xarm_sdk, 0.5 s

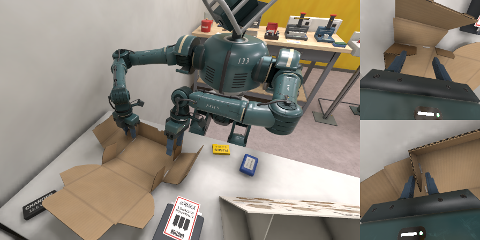R 423 -326 49, 0 0 -100, 6 100 0, 29. L 444 -83 106, 29 -2 -96, 96 -5 29, 67. Base. Camera 823 128 628, -67 -33 -66, -44 90 0
right.set_servo_cartesian([423.1, -326.0, 48.9, -179.9, 0.2, 176.5])
right.set_gripper_position(220)
left.set_servo_cartesian([444.0, -82.7, 105.6, 163.1, 0.5, 87.0])
left.set_gripper_position(521)
base.move(0.0, 0.0, 0.0)

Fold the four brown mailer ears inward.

right.set_servo_cartesian([503.1, -330.4, 61.7, -180.2, -9.4, 176.5])
left.set_servo_cartesian([455.6, -83.4, 91.6, 163.2, 0.3, 87.1])
left.set_gripper_position(528)
